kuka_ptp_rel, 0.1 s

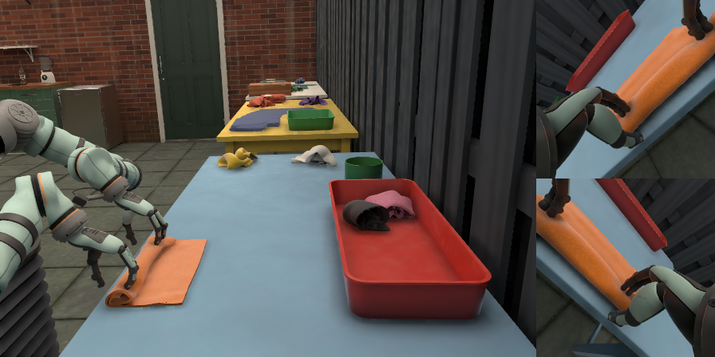R joints 57 40 -52 132 73 -135 127, 449 -85 29, 4 0 -100, 100 0 4, 40, tips 13 13 104, 18 66 105, 3 65 105. L joints 54 39 -48 132 73 -135 124, 449 92 29, 3 0 -100, -100 0 -3, 40, tips 12 -13 104, 18 -66 105, 4 -66 105. Torso joints 165. Base. Camera 780 -773 425, -6 96 -29, 100 5 -4

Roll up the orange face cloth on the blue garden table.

R: PTP_REL {A1 -1.37, A2 -0.05, A3 -1.61, A4 1.77, A5 -4.46, A6 -0.08, A7 0.61}
R: GRIP(39.9)
L: PTP_REL {A1 -1.27, A2 0.17, A3 -1.34, A4 1.69, A5 -3.72, A6 0.04, A7 0.32}
L: GRIP(40.3)
